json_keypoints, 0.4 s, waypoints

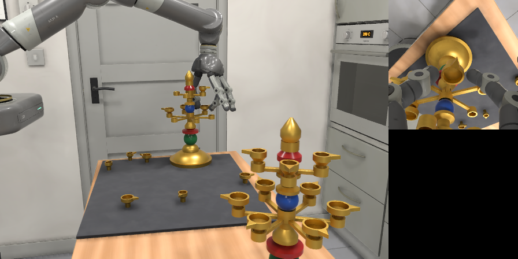R 711 196 204, -8 -10 -99, 78 -63 0, 39, tips 0 -33 176, 30 97 175, 0 29 178, -30 108 170. Base. Camera 616 -1077 438, 4 97 -25, 100 -5 -2
{"arm": {"points": [720.1, 207.4, 323.2, 687.8, 214.2, 204.1, 733.8, 177.3, 204.1], "thumb": [0.0, -32.7, 176.0], "index": [30.3, 96.7, 175.4], "middle": [0.0, 29.5, 178.1], "ring": [-30.3, 108.3, 170.1]}, "base": [0.0, 0.0, 0.000]}

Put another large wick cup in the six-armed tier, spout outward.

{"arm": {"points": [749.4, 193.4, 351.8, 719.1, 209.1, 232.4, 761.1, 160.9, 232.5], "thumb": [0.0, -34.7, 176.0], "index": [30.3, 123.0, 157.8], "middle": [0.0, 32.5, 178.1], "ring": [-30.3, 120.6, 159.9]}}
